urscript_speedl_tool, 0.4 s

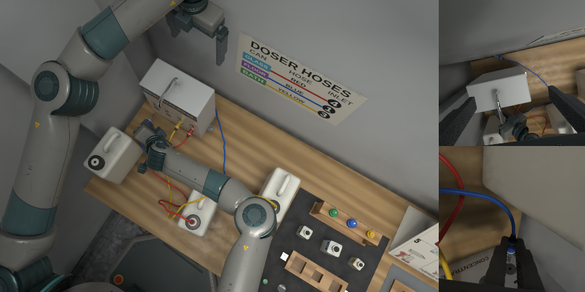R -256 1122 352, -33 72 61, -66 -64 40, 14. L -53 738 442, 0 100 0, 82 0 -57, 128. Camera 2000, 0 97 24, 100 0 0

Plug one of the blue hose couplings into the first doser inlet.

speedl(in_tool([-0.038, 0.010, 0.013, 0.00, 0.00, 0.00]), a=5) # right
rq_move(255) # right
speedl(in_tool([0.000, 0.000, 0.000, 0.00, 0.00, 0.00]), a=5) # left
rq_move(0) # left
